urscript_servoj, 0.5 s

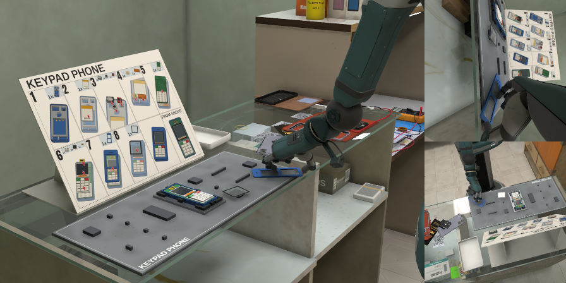R joints 21 20 140 -30 -50, 482 -182 14, 16 -55 -82, 96 28 0, 37, tips 15 11 114, 16 83 114, 6 43 74. Torso joints 675. Camera 74 1033 534, 43 -84 -33, -89 -45 -1
servoj([0.3729, 0.3486, 2.4517, -0.5153, -0.8654])
rq_move(156)
set_thumb([0.015, 0.011, 0.114])
set_index([0.016, 0.083, 0.114])
set_middle([0.006, 0.043, 0.074])
set_torso([0.675])

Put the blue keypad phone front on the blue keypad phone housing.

servoj([0.3730, 0.3745, 2.4496, -0.5383, -0.8646])
rq_move(177)
set_thumb([0.015, 0.016, 0.107])
set_index([0.016, 0.078, 0.107])
set_middle([0.006, 0.043, 0.073])
